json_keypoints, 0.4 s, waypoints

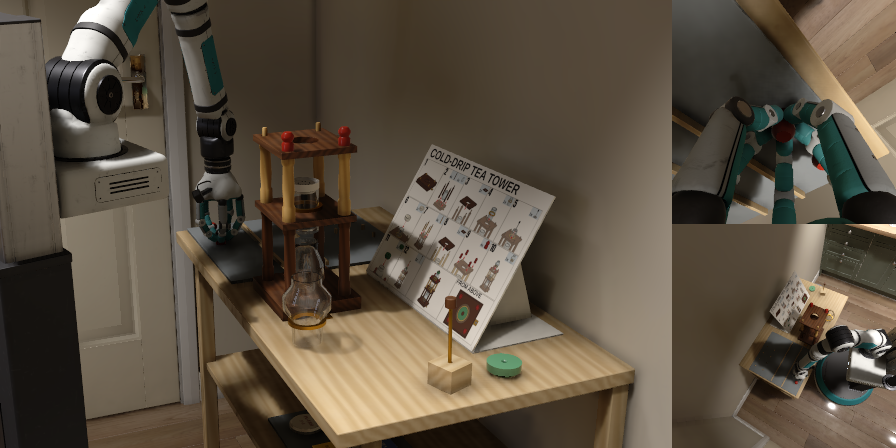R 448 206 34, 0 0 -100, 37 93 0, 15, tips 0 -15 145, 13 -5 146, 9 12 146, -9 13 146, -15 -5 146. Base. Camera -581 -1522 715, 59 75 -31, 79 -62 0
{"arm": {"points": [448.3, 205.8, 153.6, 441.2, 190.1, 33.6, 454.2, 222.3, 33.7], "thumb": [0.0, -15.0, 145.4], "index": [13.3, -5.1, 145.6], "middle": [8.8, 12.2, 145.8], "ring": [-9.2, 13.2, 145.7], "little": [-15.1, -4.7, 145.7]}, "base": [0.0, 0.0, 0.000]}

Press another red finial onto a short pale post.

{"arm": {"points": [448.0, 203.6, 212.5, 443.6, 195.0, 92.5, 451.8, 213.3, 92.6], "thumb": [0.0, 2.1, 135.3], "index": [-9.7, 4.0, 128.6], "middle": [-5.7, -8.3, 128.8], "ring": [4.7, -7.9, 128.7], "little": [8.9, 2.3, 128.6]}}
